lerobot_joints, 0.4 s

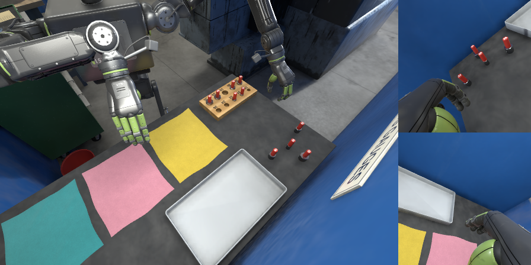R joints 107 12 -87 109 -109 95 -84, 425 45 273, 0 0 -100, 100 0 0, 96, tips 15 -12 123, 21 106 124, 4 106 125, -13 107 122, -28 104 102. L joints 15 118 -58 103 100 -10 19, 335 603 112, 2 -1 -100, -94 -33 -1, 40, tips 15 -19 124, 23 -74 125, 6 -74 125, -10 -41 66, -22 -39 60. Torso joints 459. Base. Camera 790 97 705, -53 18 -83, 34 94 -1
{"right_j1.pos": 106.7, "right_j2.pos": 11.9, "right_j3.pos": -86.8, "right_j4.pos": 109.4, "right_j5.pos": -109.1, "right_j6.pos": 95.5, "right_j7.pos": -83.9, "right_grip.pos": 100, "right_thumb_x.pos": 14.9, "right_thumb_y.pos": -12.0, "right_thumb_z.pos": 123.1, "right_index_x.pos": 21.1, "right_index_y.pos": 105.6, "right_index_z.pos": 124.2, "right_middle_x.pos": 3.9, "right_middle_y.pos": 106.3, "right_middle_z.pos": 125.3, "right_ring_x.pos": -12.5, "right_ring_y.pos": 106.7, "right_ring_z.pos": 121.6, "right_little_x.pos": -28.1, "right_little_y.pos": 104.4, "right_little_z.pos": 102.2, "left_j1.pos": 15.0, "left_j2.pos": 117.7, "left_j3.pos": -57.9, "left_j4.pos": 103.0, "left_j5.pos": 99.6, "left_j6.pos": -10.2, "left_j7.pos": 18.8, "left_grip.pos": 42, "left_thumb_x.pos": 15.0, "left_thumb_y.pos": -19.1, "left_thumb_z.pos": 124.2, "left_index_x.pos": 23.5, "left_index_y.pos": -74.2, "left_index_z.pos": 125.0, "left_middle_x.pos": 6.2, "left_middle_y.pos": -74.5, "left_middle_z.pos": 125.1, "left_ring_x.pos": -9.6, "left_ring_y.pos": -40.6, "left_ring_z.pos": 65.8, "left_little_x.pos": -21.6, "left_little_y.pos": -39.2, "left_little_z.pos": 59.7, "t1.pos": 459.3, "forward.pos": 0.0, "left.pos": 0.0, "turn_left.pos": 0.0}

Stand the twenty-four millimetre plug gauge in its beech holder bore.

{"right_j1.pos": 106.7, "right_j2.pos": 11.9, "right_j3.pos": -86.7, "right_j4.pos": 109.6, "right_j5.pos": -109.1, "right_j6.pos": 95.5, "right_j7.pos": -83.8, "right_grip.pos": 100, "right_thumb_x.pos": 14.9, "right_thumb_y.pos": -12.0, "right_thumb_z.pos": 123.1, "right_index_x.pos": 21.1, "right_index_y.pos": 105.6, "right_index_z.pos": 124.3, "right_middle_x.pos": 3.9, "right_middle_y.pos": 106.3, "right_middle_z.pos": 125.3, "right_ring_x.pos": -12.6, "right_ring_y.pos": 106.7, "right_ring_z.pos": 121.6, "right_little_x.pos": -28.2, "right_little_y.pos": 104.3, "right_little_z.pos": 102.2, "left_j1.pos": 5.3, "left_j2.pos": 102.1, "left_j3.pos": -31.6, "left_j4.pos": 86.2, "left_j5.pos": 90.0, "left_j6.pos": -29.0, "left_j7.pos": 22.9, "left_grip.pos": 42, "left_thumb_x.pos": 15.1, "left_thumb_y.pos": -19.1, "left_thumb_z.pos": 124.2, "left_index_x.pos": 23.4, "left_index_y.pos": -74.1, "left_index_z.pos": 125.0, "left_middle_x.pos": 6.2, "left_middle_y.pos": -74.4, "left_middle_z.pos": 125.1, "left_ring_x.pos": -9.6, "left_ring_y.pos": -40.6, "left_ring_z.pos": 65.9, "left_little_x.pos": -21.4, "left_little_y.pos": -39.2, "left_little_z.pos": 59.8, "t1.pos": 459.6, "forward.pos": 0.0, "left.pos": 0.1, "turn_left.pos": 0.0}
